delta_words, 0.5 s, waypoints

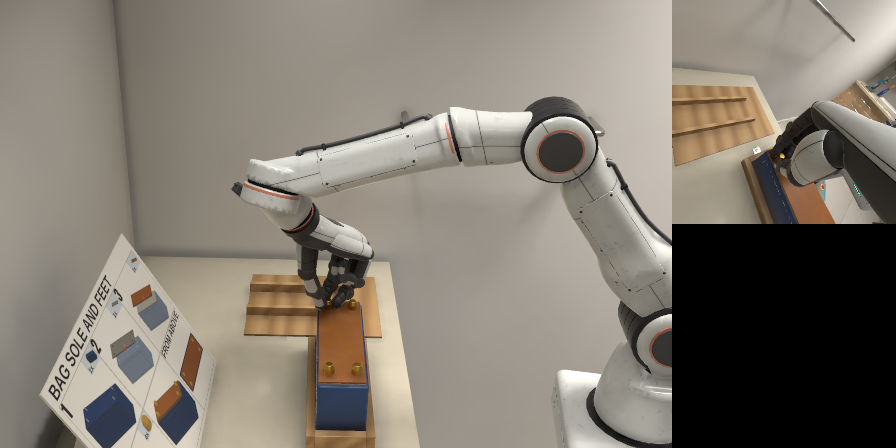R 10 722 1157, -1 100 1, 77 0 63, 3, tips 20 54 175, 34 76 177, 8 81 177, -14 59 80, -31 59 73. Base. Camera 862, 2 45 89, 100 -4 0

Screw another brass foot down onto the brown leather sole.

R down 2 near 1 cw 1 close 3t499500500i500499500m499500500r500500500l501500499 B500500500
